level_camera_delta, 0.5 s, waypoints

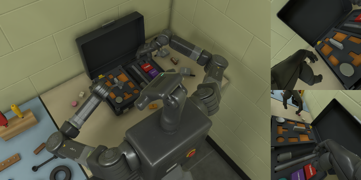R 51 1116 979, 0 100 0, -99 0 15, 20, tips 15 29 124, 23 65 125, 6 64 125, -10 40 66, -21 39 59. L -185 1150 760, 0 100 0, 42 0 -91, 50, tips 14 -15 124, 24 -79 125, 6 -80 125, -10 -40 66, -22 -39 60. Base. Camera 1268, 0 82 57, 100 0 0

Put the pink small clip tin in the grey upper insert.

R500500500500500500501t500500500i500500500m500500500r500500500l500500500 L353542506500532500499t500500500i500500500m500500500r500500500l500500500 B500500500
